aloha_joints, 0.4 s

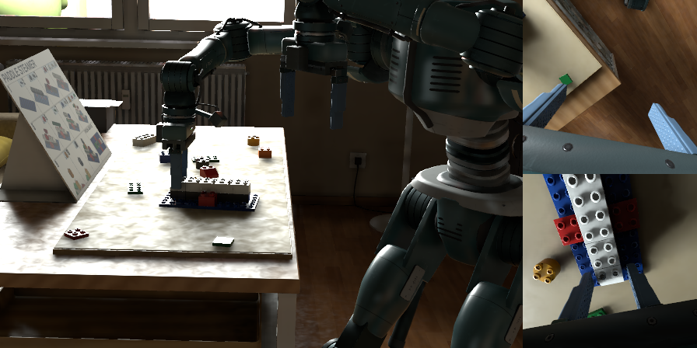R joints 82 64 -91 101 -96 82 -99, 450 -337 58, 1 -1 -100, 69 72 0, 45. L joints 101 22 -81 93 -79 103 -108, 444 57 255, 0 0 -100, 0 100 0, 110. Torso joints 378. Base. Camera 1360 1111 520, -59 -77 -25, -79 61 2
[1.767, 0.391, -1.411, 1.620, -1.374, 1.793, -1.876, 1.00, 1.425, 1.124, -1.596, 1.767, -1.673, 1.428, -1.727, 0.41, 0.378, 0.000, 0.000, 0.000]

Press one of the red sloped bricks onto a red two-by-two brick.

[1.767, 0.391, -1.411, 1.621, -1.374, 1.793, -1.875, 1.00, 1.463, 1.191, -1.565, 1.829, -1.643, 1.487, -1.659, 0.41, 0.378, 0.000, 0.000, 0.000]
